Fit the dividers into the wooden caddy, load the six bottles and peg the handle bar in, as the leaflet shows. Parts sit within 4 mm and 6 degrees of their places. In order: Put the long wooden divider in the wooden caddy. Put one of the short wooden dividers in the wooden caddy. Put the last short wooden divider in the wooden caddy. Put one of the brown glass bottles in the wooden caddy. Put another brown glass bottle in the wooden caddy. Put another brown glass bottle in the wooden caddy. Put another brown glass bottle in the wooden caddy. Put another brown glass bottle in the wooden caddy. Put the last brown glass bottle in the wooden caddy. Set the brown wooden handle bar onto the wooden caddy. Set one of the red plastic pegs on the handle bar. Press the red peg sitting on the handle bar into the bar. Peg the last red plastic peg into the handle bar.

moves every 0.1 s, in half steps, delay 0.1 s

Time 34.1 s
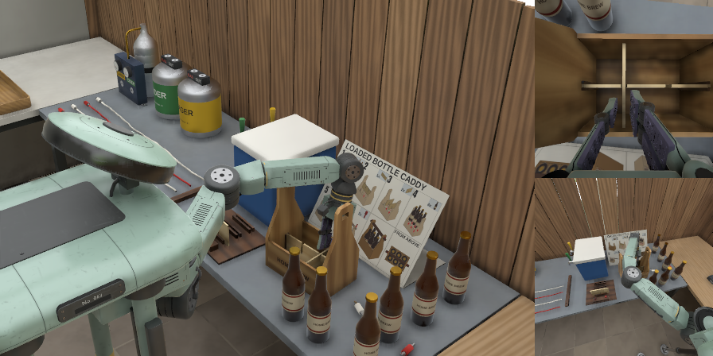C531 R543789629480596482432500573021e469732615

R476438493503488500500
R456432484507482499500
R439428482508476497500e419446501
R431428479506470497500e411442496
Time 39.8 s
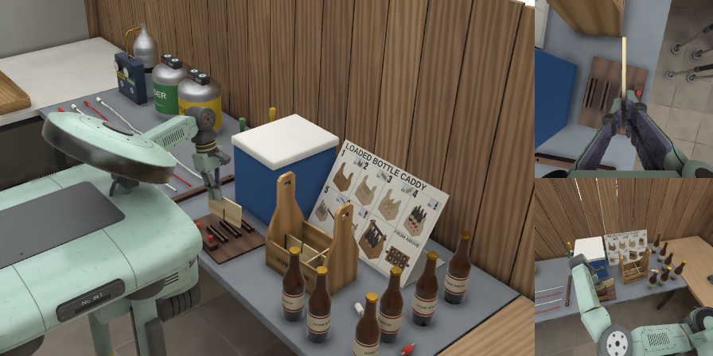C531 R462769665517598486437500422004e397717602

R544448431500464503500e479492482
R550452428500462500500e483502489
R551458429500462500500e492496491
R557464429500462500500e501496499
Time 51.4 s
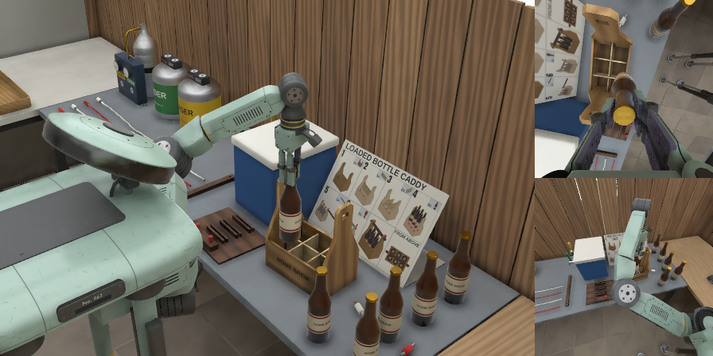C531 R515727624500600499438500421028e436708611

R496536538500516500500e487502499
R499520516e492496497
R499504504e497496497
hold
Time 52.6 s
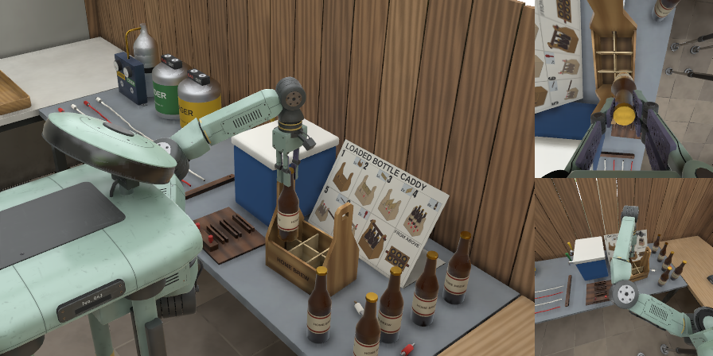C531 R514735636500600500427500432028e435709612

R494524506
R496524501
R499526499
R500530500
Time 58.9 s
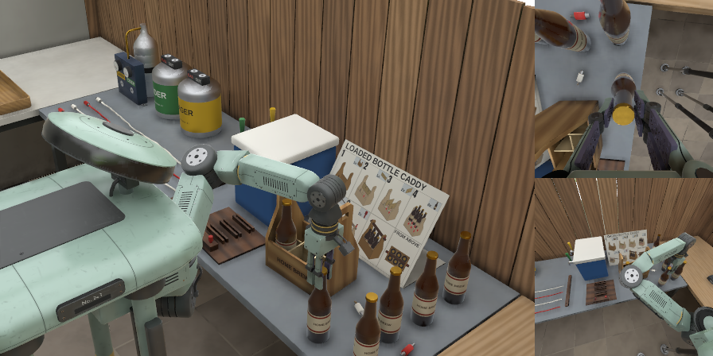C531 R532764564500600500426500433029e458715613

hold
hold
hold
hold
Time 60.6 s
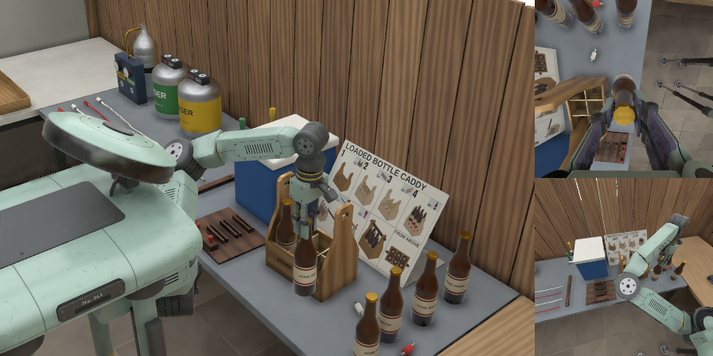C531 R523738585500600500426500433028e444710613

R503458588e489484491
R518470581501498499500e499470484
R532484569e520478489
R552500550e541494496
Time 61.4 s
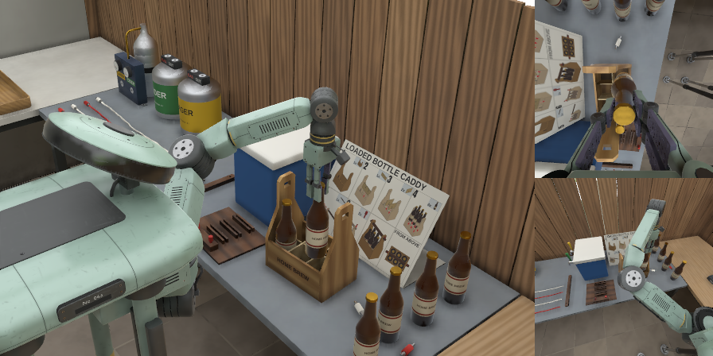C531 R534732611500600500426500432028e451707611

hold
hold
hold
R504508496
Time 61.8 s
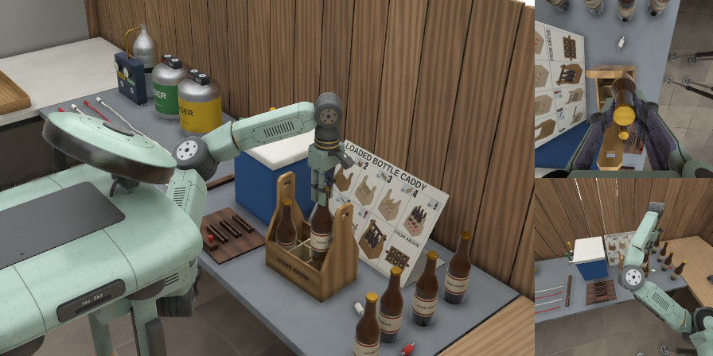C531 R536735612500600500426500432028e453708611

R507518493
R504524493499500501500
R500524497
R500526500
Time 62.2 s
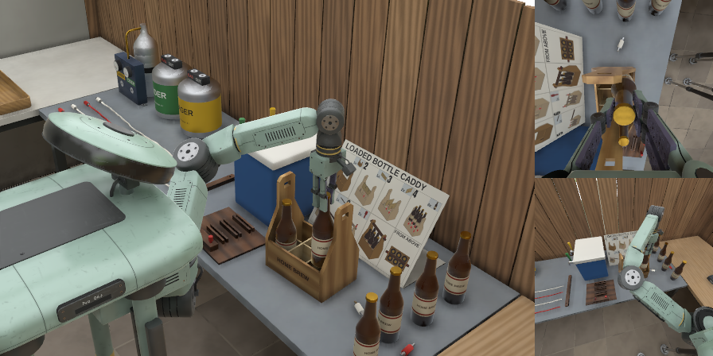C531 R537739611500600500426500432028e453710612

R500530500
R499540499
R497548500
R500550500
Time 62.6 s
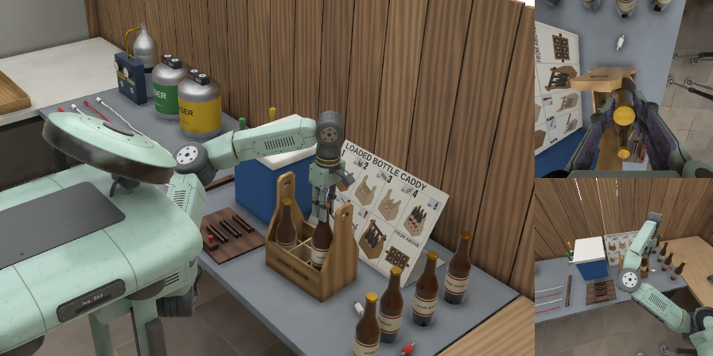C531 R537748610500600500426500433028e452714614

R500550500
R500538500
R499526499
R499518499
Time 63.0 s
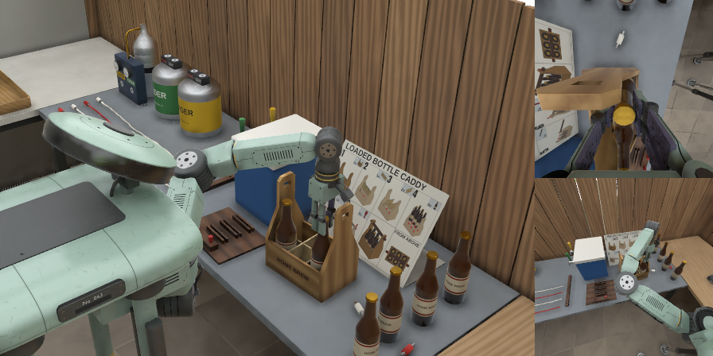C531 R537759611500600500426500432028e450719616

R500516500
R500508500
hold
hold
R499502501500500500514
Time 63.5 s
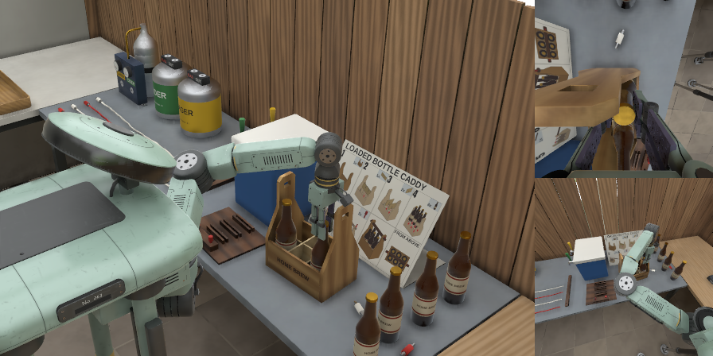C531 R537762610500600500426500432028e450721616

hold
hold
hold
hold
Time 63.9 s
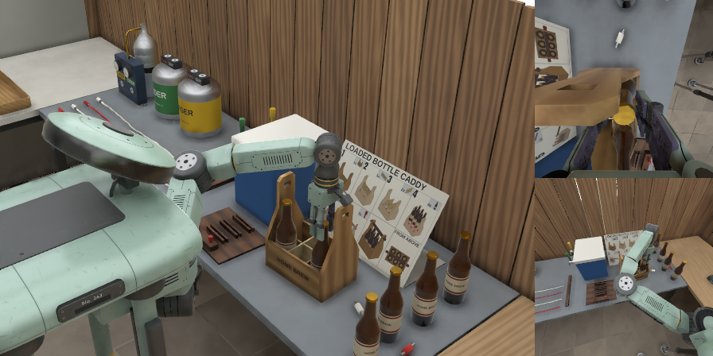C531 R537762611500600500426500432041e449721616

hold
R500480500
R500458500500500500510
R499444499
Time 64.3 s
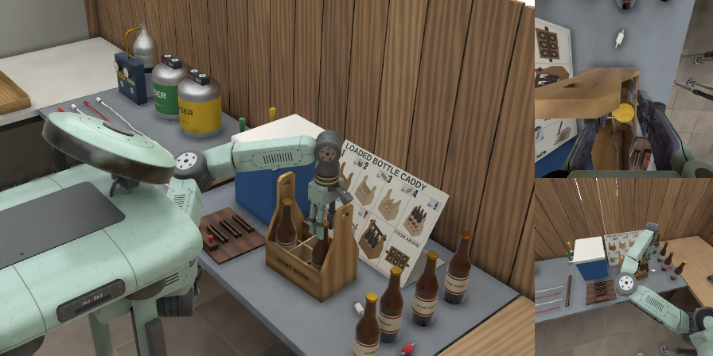C531 R537760611500600500426500432042e450720616

R497438494
R484432484
R473428470501498501500
R469434458
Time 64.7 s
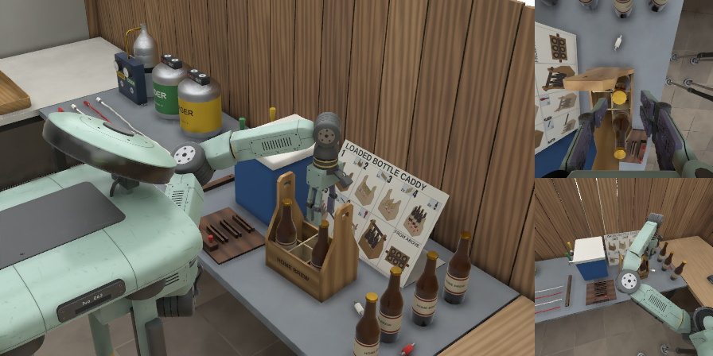C531 R535745608500600500426500432052e450714614

R476446445501498501500
R493460425
R511474410500500500500
R528486404499502499500
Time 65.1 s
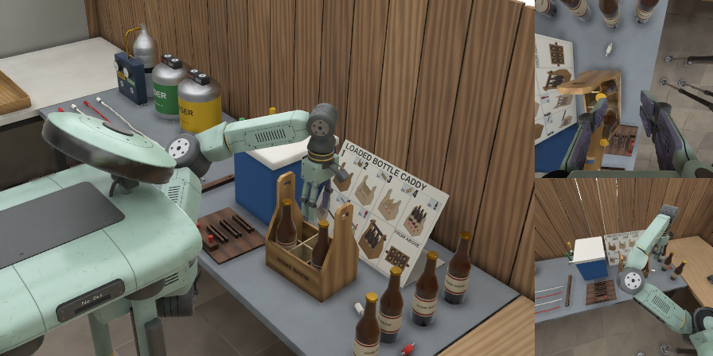C531 R531734594499600501427501431052e448706610

R538494402
R544502405
R547508405
R550512408497502500500e579508483
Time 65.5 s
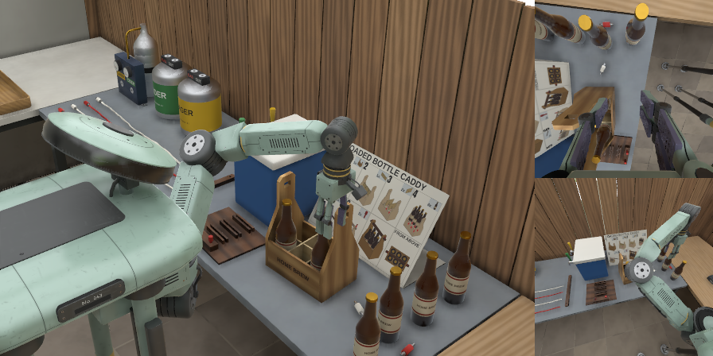C531 R540733573500600501427501432052e459701606

R552516411e586516482
R554524412e579508472
R552528417e572504468
R547536422e578528476
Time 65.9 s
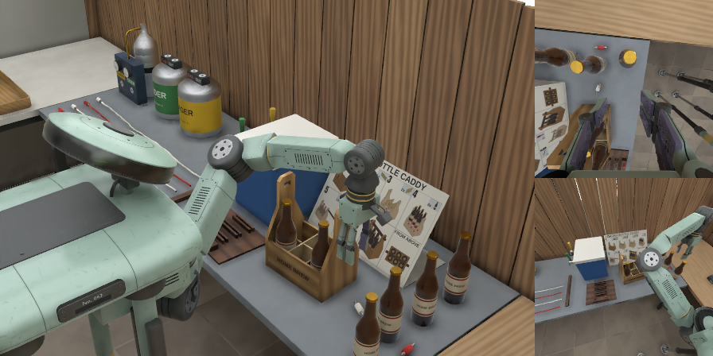C531 R551737553499600500426500433052e477702601

R543548432e571536480
R530552453e545528486
R517544472
R506524489
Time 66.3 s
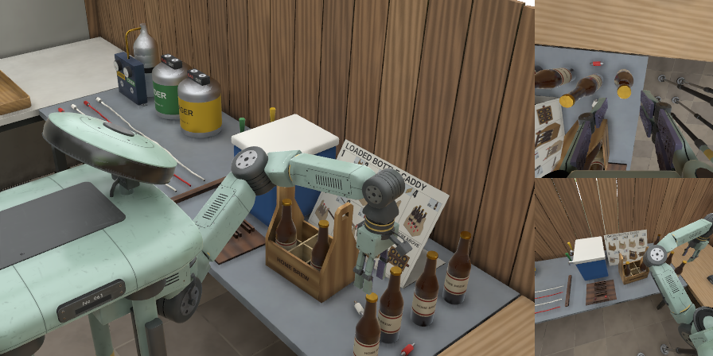C531 R559747540499600500426500433052e491707596

hold
hold
hold
hold
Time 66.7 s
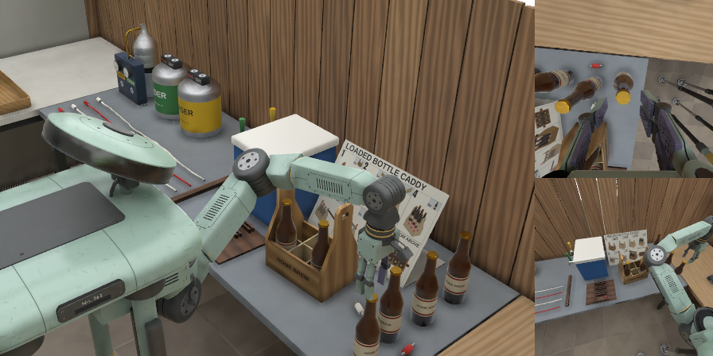C531 R560749539500600500426500433052e492708596

hold
hold
R501502501
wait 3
R500518500
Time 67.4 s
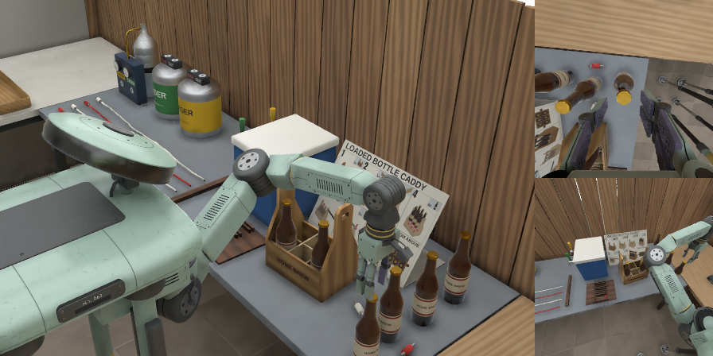C531 R560749540500600500426500433052e492709596

R500538500
R499548501
R500546500
R500542500
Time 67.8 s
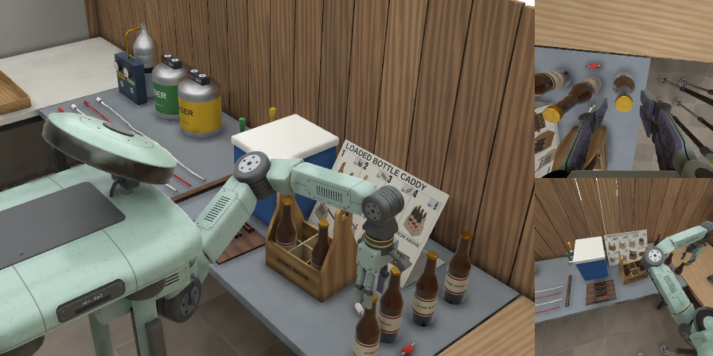C531 R560757540500600500426500433052e492711597

R500538500
R500524500
hold
hold
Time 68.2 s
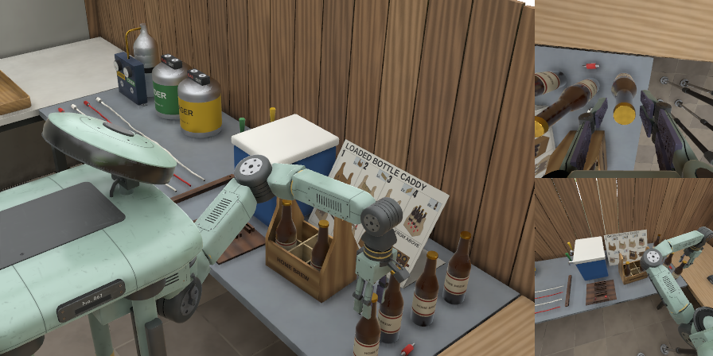C531 R560764540500600500426500433052e492715599

R500500500500500500460
R500500500500500500460
R500500500500500500460
R500500500500500500460
R500500500500500500460
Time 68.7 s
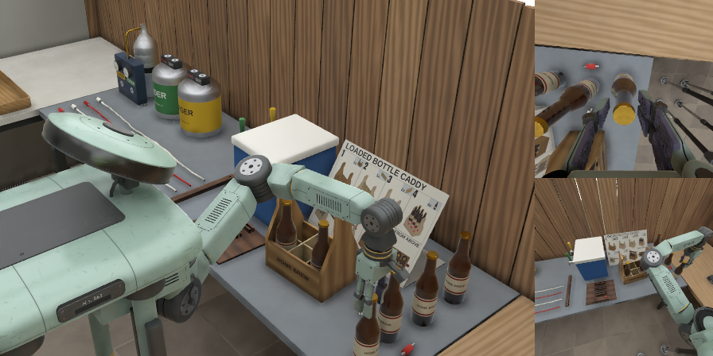C531 R560764540500600500426500433041e492715599

hold
hold
hold
hold
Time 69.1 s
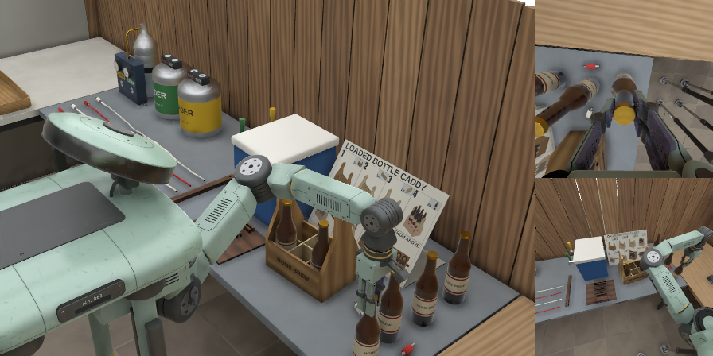C531 R560764540500600500426500433028e492715599

hold
hold
hold
R500480500
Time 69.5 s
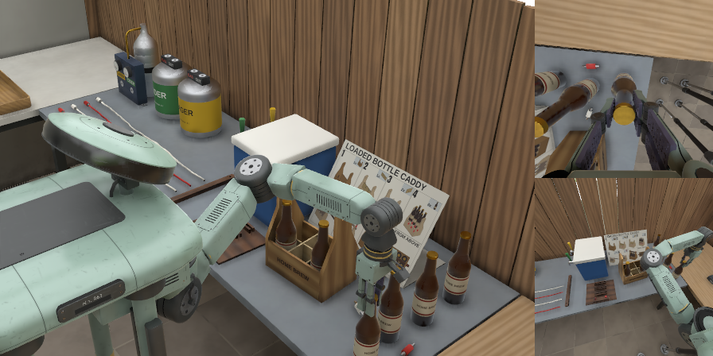C531 R560764540500600500426500433028e492715599

R497462503
R490452513
R480450528
R470442547
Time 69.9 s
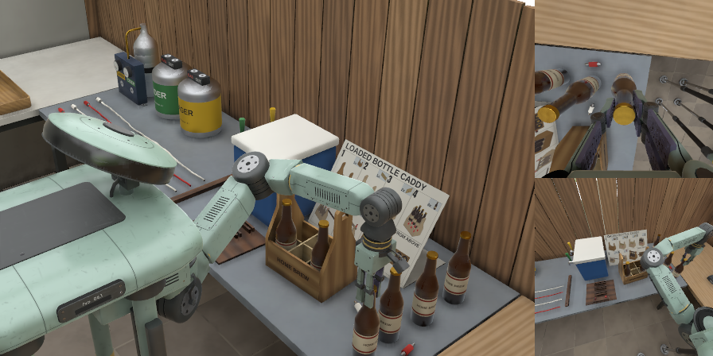C531 R558757542500600500426500433028e491712598

R463436559
R457432568
R453436569
R450442572
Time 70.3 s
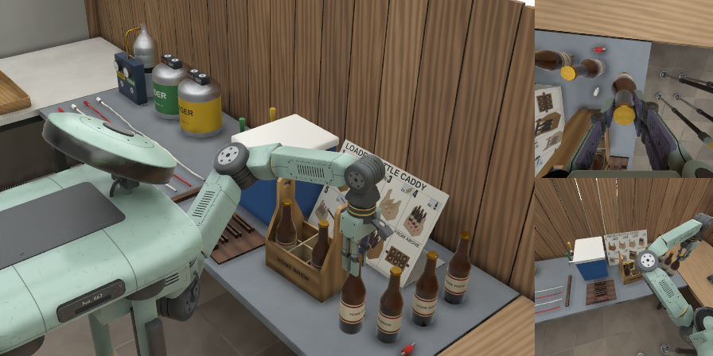C531 R550743555500600500426500433028e480708603

R448444578
R445450578
R442456581
R442464581
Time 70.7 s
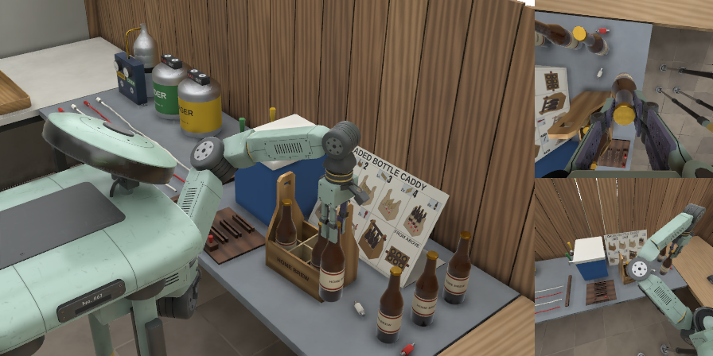C531 R538732572500600500426500433028e465707608

R442468586
R445472589e429498508
R452476590e428484498
R457480593e436482493
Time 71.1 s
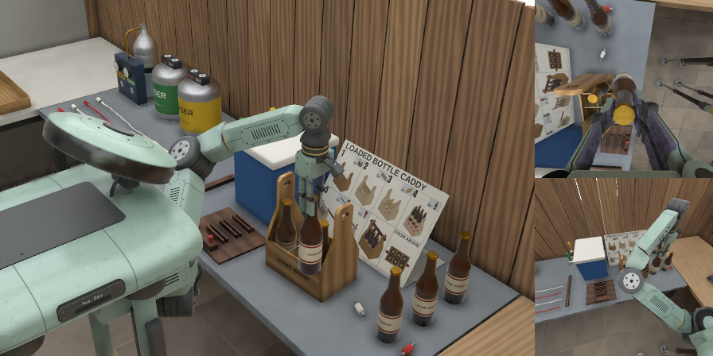C531 R525726591500600500426500433028e450708611

R464486598e449486491
R477494593e470494496
R493504589e486502500
R515522572e510512507
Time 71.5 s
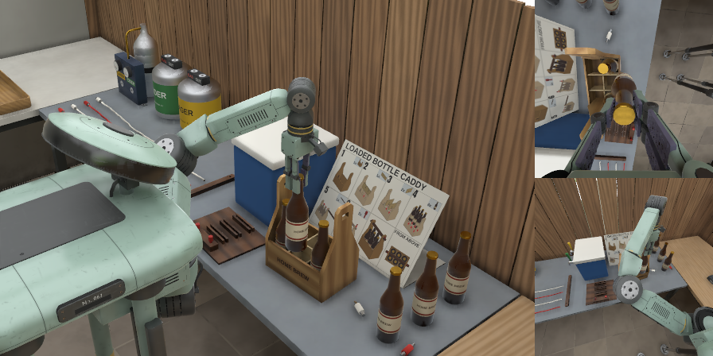C531 R519724612500600500426500433028e439705610

R531536557500498500500e524518510
R534542537
R524538518
R513522507
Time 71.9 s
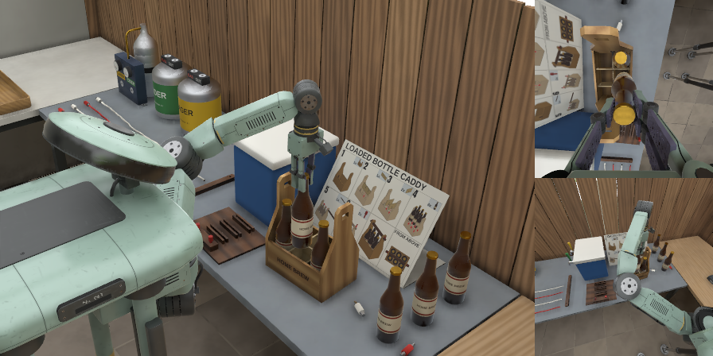C531 R524732623500600500427500432028e443708612

R504506501
hold
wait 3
R500496497
hold
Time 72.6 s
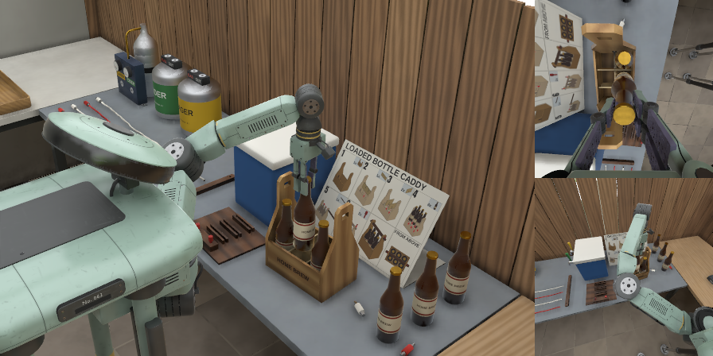C531 R525735624500600500427500432028e444710613

hold
hold
R499510499
R499524499
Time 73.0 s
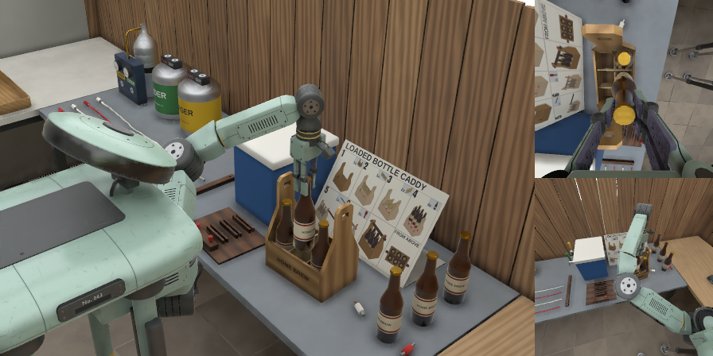C531 R525735624500600500427500432028e444710613

R499530501
R500530500
R500538500
R499546499
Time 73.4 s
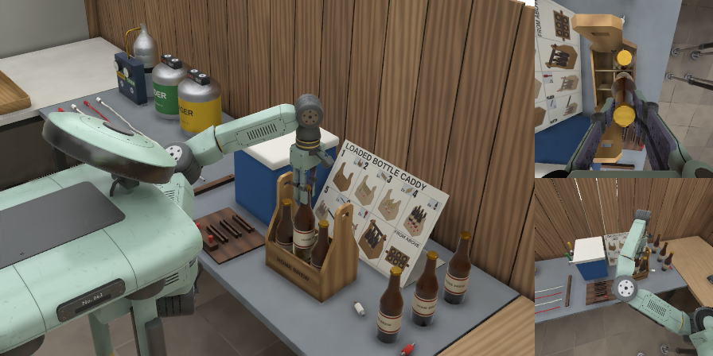C531 R525742624500600500427500432028e442714614

R499554499e486518506
R500558500e483502500
R500548500e487500499
R497534500e493506501
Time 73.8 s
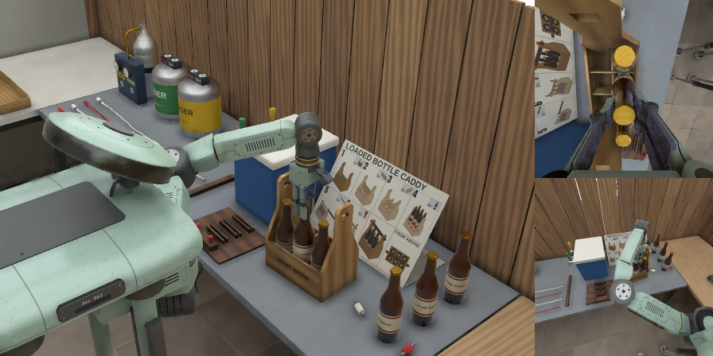C531 R525755624500600500427500432028e438717615

R499526499
R500520500
R500510500
hold
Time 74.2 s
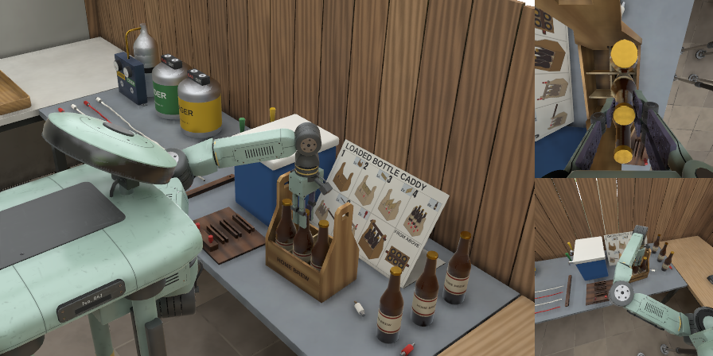C531 R525762624500600500427500432028e437719616

hold
R500500500501500501514
hold
R499500499500500500500
